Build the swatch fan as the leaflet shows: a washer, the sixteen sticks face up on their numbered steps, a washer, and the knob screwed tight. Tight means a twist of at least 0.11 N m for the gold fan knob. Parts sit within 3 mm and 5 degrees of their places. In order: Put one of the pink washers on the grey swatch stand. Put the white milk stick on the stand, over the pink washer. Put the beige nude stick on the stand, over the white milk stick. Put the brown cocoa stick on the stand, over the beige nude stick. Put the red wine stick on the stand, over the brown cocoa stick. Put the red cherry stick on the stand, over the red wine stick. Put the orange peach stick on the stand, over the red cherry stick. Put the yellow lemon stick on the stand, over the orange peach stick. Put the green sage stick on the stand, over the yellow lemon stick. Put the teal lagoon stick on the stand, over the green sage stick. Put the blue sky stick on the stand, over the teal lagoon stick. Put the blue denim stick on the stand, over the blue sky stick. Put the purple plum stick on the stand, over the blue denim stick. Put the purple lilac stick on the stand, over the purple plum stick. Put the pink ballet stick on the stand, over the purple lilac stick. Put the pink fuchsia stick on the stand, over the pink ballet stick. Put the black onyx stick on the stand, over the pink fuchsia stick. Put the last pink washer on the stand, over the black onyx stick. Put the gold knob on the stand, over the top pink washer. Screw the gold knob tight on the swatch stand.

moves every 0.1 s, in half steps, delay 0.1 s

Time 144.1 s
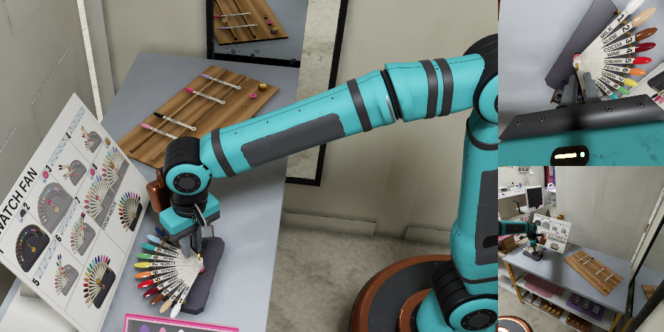C541 R478729447500600500422500438015

R500476500
R501458506
R503444515
R506446541500500500503
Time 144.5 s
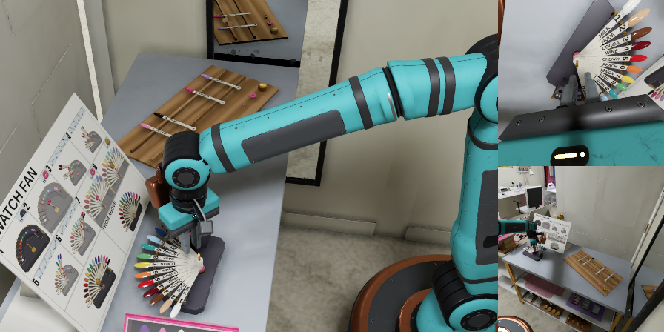C541 R478723447500600500422500438015

R510462577500498500500
R511480611
R512492635500496500500
R512496647500494500500
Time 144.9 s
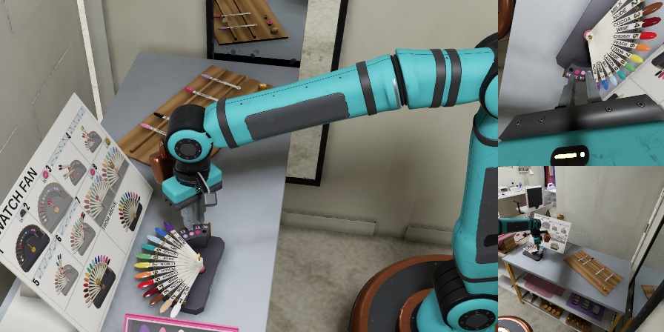C541 R479719460500600500422500437018

R515498652500492500500
R515498653501490498500
R515498652503490500500
R514498651503488500500
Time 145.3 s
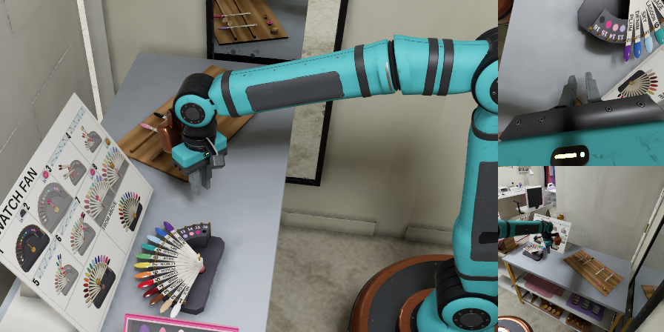C541 R481719485500600499426499433018

R516498652503488500500
R515498654503488500500
R513498653503488500500
R514500653501488501500
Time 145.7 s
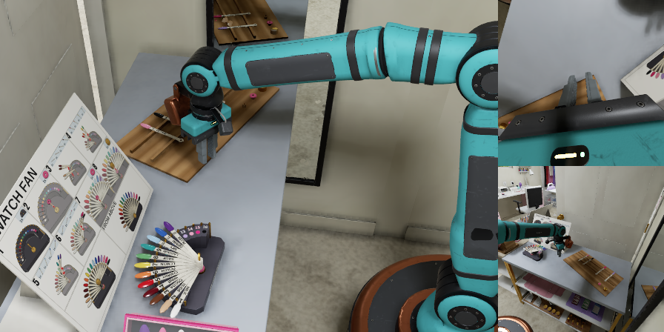C541 R483719514500600500431500428018

R515498652500488500500
R515498652500488500500
R514498651503488500500
R514498651503488500500
